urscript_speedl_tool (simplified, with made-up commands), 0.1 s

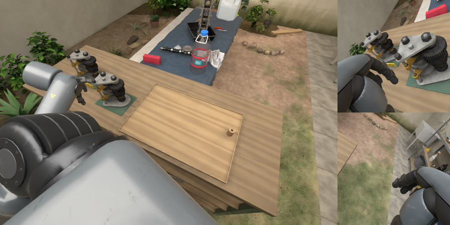R 576 389 -15, 0 100 0, 68 0 73, 96, tips 17 -13 122, 29 106 123, 6 107 125, -18 107 121. L -375 470 435, 0 100 1, 33 1 -94, 39, tips 17 -8 123, 27 -84 125, 6 -44 75, -13 -41 66. Base. Head 43 54. Camera 720, 0 81 59, 100 0 0

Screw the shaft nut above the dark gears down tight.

right: speedl(in_tool([0.000, 0.000, 0.000, 0.00, 0.00, 0.00]), a=5)
right: rq_move(0)
right: set_thumb([0.000, 0.000, 0.000])
right: set_index([0.000, 0.000, 0.000])
right: set_middle([0.000, 0.000, 0.000])
right: set_ring([0.000, 0.000, 0.000])
left: speedl(in_tool([-0.004, 0.004, 0.002, 0.00, 0.00, 0.00]), a=5)
left: rq_move(150)
left: set_thumb([0.000, 0.000, 0.000])
left: set_index([0.000, 0.000, 0.000])
left: set_middle([0.000, 0.000, 0.000])
left: set_ring([0.000, 0.000, 0.000])
set_base([0.000, 0.000, 0.00])
set_head([0.00, 0.00])
